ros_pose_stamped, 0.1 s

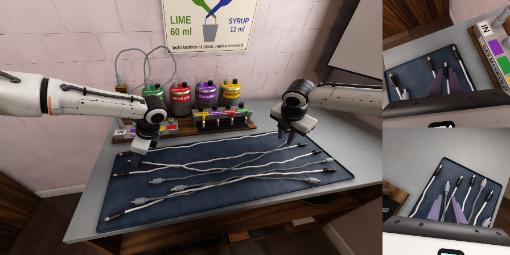R 528 -447 54, 17 -39 -90, -91 -41 0, 27. L 501 166 29, 7 42 -90, 99 -16 0, 16. Base. Camera 154 -9 470, 76 -8 -65, -11 -99 0
right_pose: {position: {x: 0.5284, y: -0.4469, z: 0.0543}, orientation: {x: 0.818, y: -0.532, z: 0.183, w: 0.118}}
right_gripper: {position: 0.0269}
left_pose: {position: {x: 0.5007, y: 0.1659, z: 0.0285}, orientation: {x: -0.742, y: -0.634, z: -0.167, w: 0.141}}
left_gripper: {position: 0.0163}
base: {forward: 0.0000, left: 0.0000, turn_left: 0.000}

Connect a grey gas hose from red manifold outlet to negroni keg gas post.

left_pose: {position: {x: 0.5006, y: 0.1660, z: 0.0230}, orientation: {x: -0.742, y: -0.634, z: -0.166, w: 0.142}}
left_gripper: {position: 0.0000}
base: {forward: -0.0001, left: 0.0000, turn_left: 0.000}
